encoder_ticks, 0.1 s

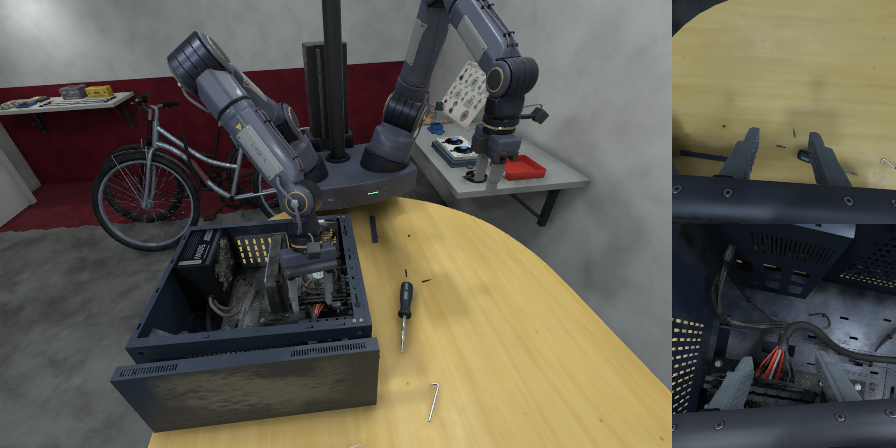R joints 13 46 18 105 -81 34 58, 535 -203 104, 34 -6 -94, 9 -99 10, 63. L joints -38 24 -45 101 -4 59 78, 442 238 271, 0 0 -100, 98 -17 0, 50. Torso joints 535. Base. Camera 1000 -241 633, -80 17 -58, 24 97 -5
2193,2566,2248,3241,1130,2437,2714,63,1618,2327,1537,3200,2008,2719,2931,50,535,0,0,2048

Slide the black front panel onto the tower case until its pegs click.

2265,2552,2355,3165,1281,2548,2363,63,1620,2328,1538,3202,2009,2716,2930,50,536,0,0,2048
